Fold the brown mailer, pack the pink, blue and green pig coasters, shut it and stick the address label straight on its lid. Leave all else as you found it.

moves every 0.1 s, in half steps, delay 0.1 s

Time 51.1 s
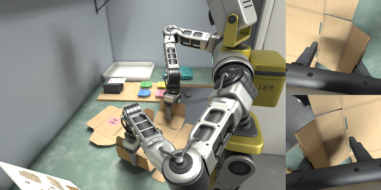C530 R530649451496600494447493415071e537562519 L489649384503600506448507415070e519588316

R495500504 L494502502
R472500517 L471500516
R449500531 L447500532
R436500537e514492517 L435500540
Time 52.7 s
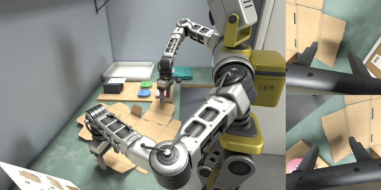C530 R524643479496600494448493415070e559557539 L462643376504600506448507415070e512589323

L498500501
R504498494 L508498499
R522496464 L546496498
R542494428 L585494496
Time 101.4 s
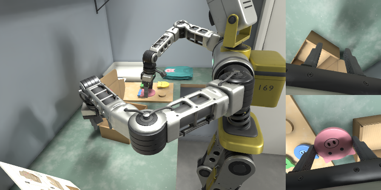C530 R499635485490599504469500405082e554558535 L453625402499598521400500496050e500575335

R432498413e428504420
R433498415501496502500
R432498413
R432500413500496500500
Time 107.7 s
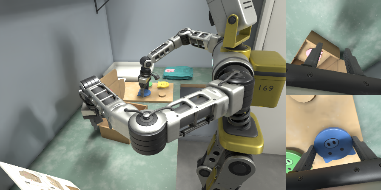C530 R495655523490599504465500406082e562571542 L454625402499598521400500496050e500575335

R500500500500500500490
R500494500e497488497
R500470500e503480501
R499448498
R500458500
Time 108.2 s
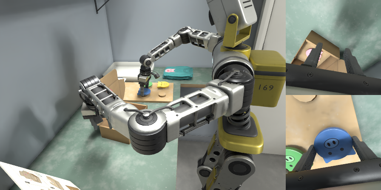C530 R495651523490599504466500406082e562569542 L453625402499598521400500496050e500574335

R500482500
hold
hold
R490460476
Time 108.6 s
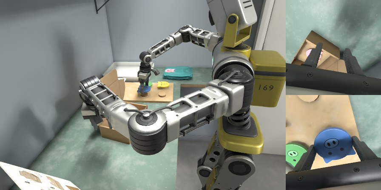C530 R495647523491599504466500406082e564567543 L453625402499598521400500496050e500575335

R480428450
R470432421500498500500
R469462403500496500500e445476461
R468486393500496500500e433484448
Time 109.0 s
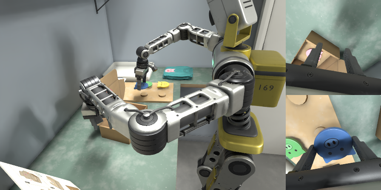C530 R490636511491599504466501406082e560563540 L454625402499598521400500496050e500575335

R465496391500496500500e434494444
R467500391500496500500e437502441
R467500391e439504435
R467500391500496500500e441502427
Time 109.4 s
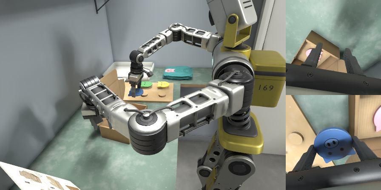C530 R483635488491599504469501405082e546561529 L453625402499598521400500496050e500575335

R465500391e446506423
R465500391499496503500e448508416
R467500391499496503500e455508414
R467498391500496500500e462510407
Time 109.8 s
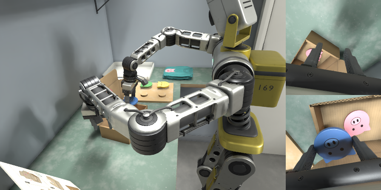C530 R475635465490599504471501404082e533562512 L453625402499598521400500496050e500575335

R469500398500496500500
R482500437
R493500479
hold
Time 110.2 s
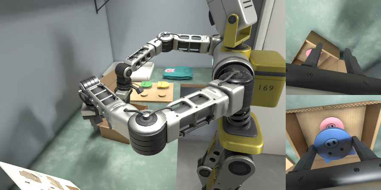C530 R470635447491599504473501404082e526565494 L453625402499598521400500496050e500575335

hold
R500498500
hold
R500516500
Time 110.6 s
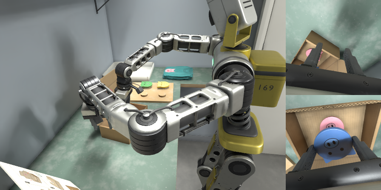C530 R470635448490599503473501404082e526565495 L453625402499598521400500496050e500575335

R501550502
R501578502
R501584502e499542490
R501572502
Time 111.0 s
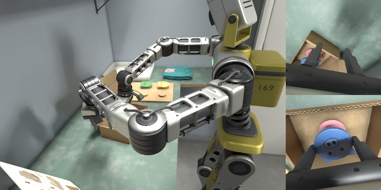C530 R470647448491599503473501404082e526570494 L453625402499598521400500496050e500575335

R500554500
R500536500
R500522500
R502512499
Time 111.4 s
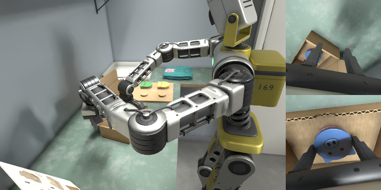C530 R470658448490599503473501404082e526577491 L453625402499598521400500496050e500574335

hold
R501504502500500500518
hold
hold
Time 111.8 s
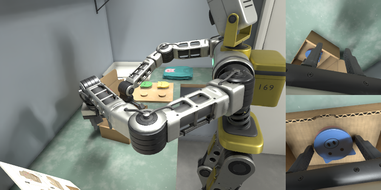C530 R470658448490599503473501404100e526578491 L454625402499598521400500496050e500574335

hold
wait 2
R501454497
R504410499
R509394514e507430534 Le500498500
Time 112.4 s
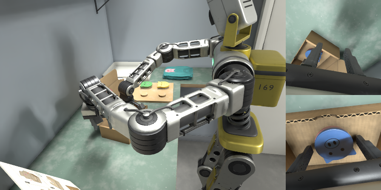C530 R470656448490599503473501404100e526576492 L453625402499598521400500496050e500574335

R515408533
R520436563
R526466588499502498500
R529488604e541482588
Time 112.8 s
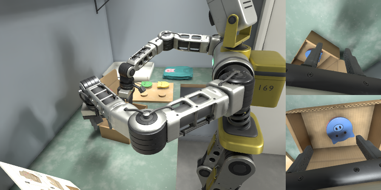C530 R473636455490599503473501404100e529564502 L453625402499598521400500496050e500574335

R528496607500502500500e546486584
R527500605500504500500e547488575
R527500605
R530500606
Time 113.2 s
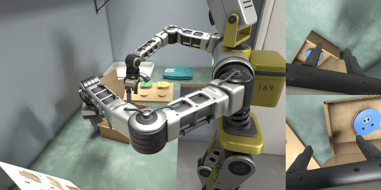C530 R480634477490599503471500404100e539561520 L454625402499598521400500496050e500574335

R530500606502502499500
R528500607502504499500
R527500605500504500503e558498549
R528500607
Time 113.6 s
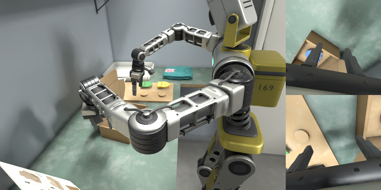C530 R486634500490599504470501405100e551561534 L454625402499598521400500496050e500574335

R529500604500502500500
R529506604501504497500
R527510605
R527514605500502500500e548508525
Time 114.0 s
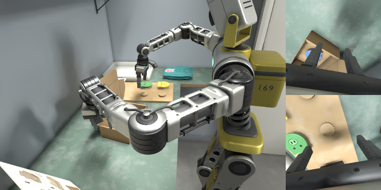C530 R492635522490599504468500405103e564562543 L454625402499598521400500496050e500574335

R527516605500502500500e547508521
R527516605500504500500e541508516
R527516596
R518508562
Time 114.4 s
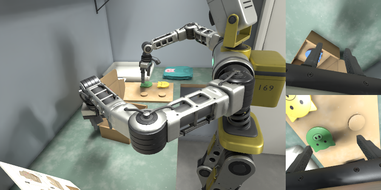C530 R499638544490599503466500406103e573565547 L454625402499598521400500496050e500574335

hold
hold
R497500499
hold
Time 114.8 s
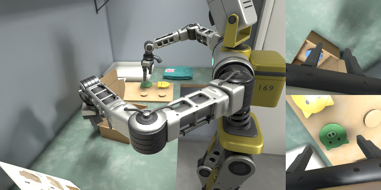C530 R501639552491599504466500406103e576566548 L454625402499598521400500496050e500574335

R498506501
R493538504
R489568510
R490568509
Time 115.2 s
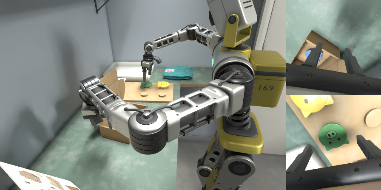C530 R500642553490599504466500406103e574567548 L454625402499598521400500496050e500574335

R495550504
R498530501
R498518501
R498508501
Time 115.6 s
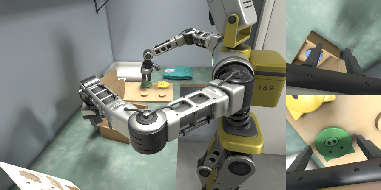C530 R499654554491599504465500406103e571572546 L454625402499598521400500496050e500574335

hold
hold
R500500500500500500460
R500500500500500500460
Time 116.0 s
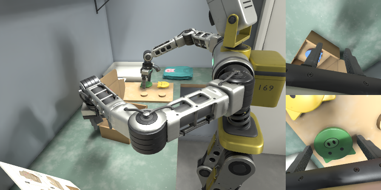C530 R499655554491599504466500406103e570573546 L454625402499598521400500496050e500574335

R500500500500500500466
hold
R500500500500500500490
R500500500500500500490
R500494500500500500490
R500470500
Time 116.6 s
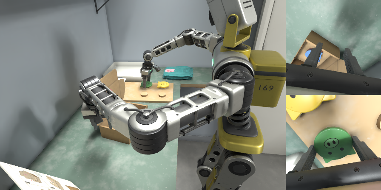C530 R499655554491599504466500406082e570573546 L454625402499598521400500496050e500574335

R499448498e509472503 Le500500500
R499458498
R500482500
hold
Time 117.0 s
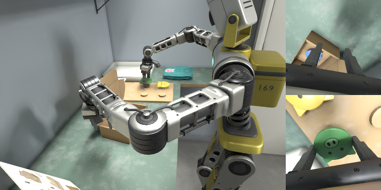C530 R499647554491599504466500406082e572569547 L454625402499598521400500496050e500574335

hold
R491462478
R482428451
R476432426502498499500
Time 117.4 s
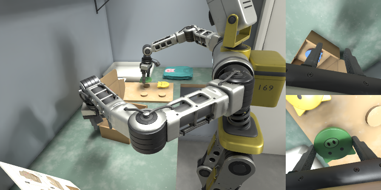C530 R497642551490599504465500406082e572568547 L453625402499598521400500496050e500574335

R475460409
R473484397500498500500e462482481
R473494395e457484476
R475500395500496500500e451490472
